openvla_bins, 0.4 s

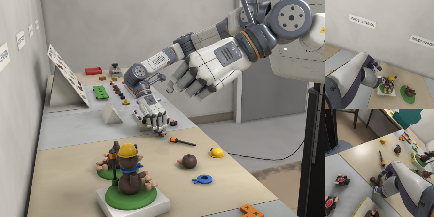R -13 83 1220, 10 94 34, 53 24 -81, 16, tips 15 25 125, 15 68 126, 6 44 74, -10 41 66, -22 39 59. L 30 -43 646, -53 47 70, 68 -25 69, 11, tips 15 -28 125, 15 -66 125, 6 -44 74, -10 -40 66, -22 -39 59. Base. Camera 470, -4 -95 -31

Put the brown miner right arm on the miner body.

128 128 128 128 128 128 1 128 134 128 129 121 128 128 128 128 128 128 128 128 128 128 128 128 128 128 128 128 29 128 128 128 128 128 128 128 128 128 128 128 128 128 128 128 128 128 128
